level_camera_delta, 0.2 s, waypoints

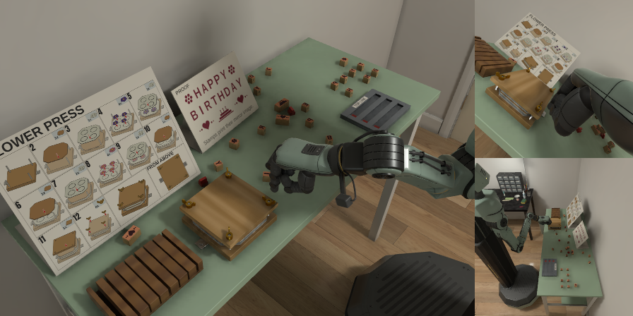R 81 722 664, -32 93 17, -80 -36 49, 0, tips 28 53 96, 23 58 149, 8 53 89, -13 48 80. Base. Camera 823, -1 69 72, 100 1 0

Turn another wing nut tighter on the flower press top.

R500509498t500500500i500500501m500500500r500500500 B500500500
